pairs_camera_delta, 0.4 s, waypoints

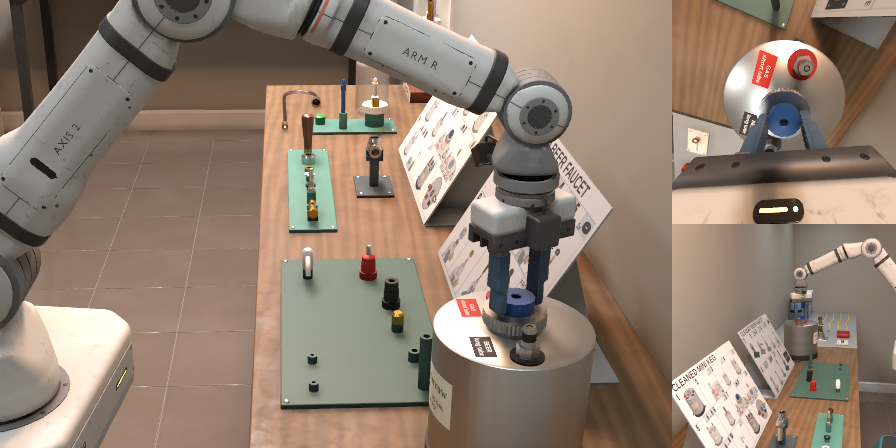R 204 82 1124, 0 92 39, 88 -18 43, 40. Camera 1556, 1 -91 -40

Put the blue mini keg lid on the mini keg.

position x=+0 y=+1 z=+1 rotation rx=+0.2 ry=+46.0 rz=+19.7 grip=-4
